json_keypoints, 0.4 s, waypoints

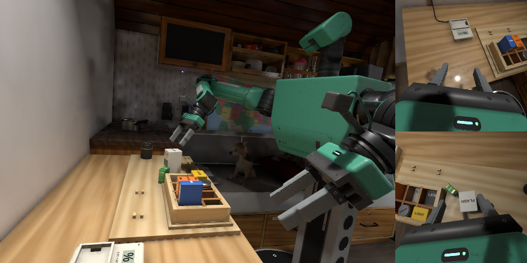R 538 -247 926, 59 9 -80, 14 -99 0, 75. L 573 325 948, 57 -41 -71, -58 -82 1, 60. Camera 833 534 1096, -43 -89 -15, -90 42 10
{"right": {"points": [467.3, -257.3, 1021.9, 531.3, -200.1, 925.6, 544.6, -294.0, 925.4]}, "left": {"points": [504.5, 374.4, 1033.3, 550.0, 292.6, 948.2, 596.0, 358.0, 947.5]}}

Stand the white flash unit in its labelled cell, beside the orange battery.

{"right": {"points": [468.4, -269.9, 1011.4, 535.3, -216.0, 915.1, 543.7, -310.5, 914.8]}, "left": {"points": [504.9, 375.3, 1032.9, 550.3, 293.6, 947.7, 596.3, 359.0, 947.0]}}
